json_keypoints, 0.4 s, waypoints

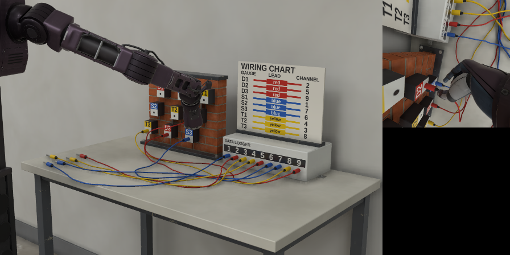R 540 -451 151, 79 51 -35, -14 -40 -90, 12, tips 13 22 104, 13 56 106, 6 37 62, -8 34 55, -18 33 50. Base. Camera -1293 -1158 561, 91 35 -22, 36 -93 0
{"arm": {"points": [446.0, -512.1, 192.9, 542.5, -444.4, 165.4, 538.1, -457.2, 136.7], "thumb": [12.5, 22.2, 104.3], "index": [12.6, 56.1, 105.6], "middle": [5.7, 37.0, 61.9], "ring": [-8.1, 34.2, 55.3], "little": [-18.2, 32.9, 49.8]}, "base": [0.0, 0.0, 0.000]}

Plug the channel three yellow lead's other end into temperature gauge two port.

{"arm": {"points": [401.4, -479.2, 200.1, 487.3, -399.9, 168.4, 487.1, -417.0, 141.3], "thumb": [12.6, 22.3, 104.1], "index": [12.4, 56.3, 105.5], "middle": [5.7, 37.0, 62.0], "ring": [-8.1, 34.2, 54.7], "little": [-18.0, 33.0, 49.7]}}
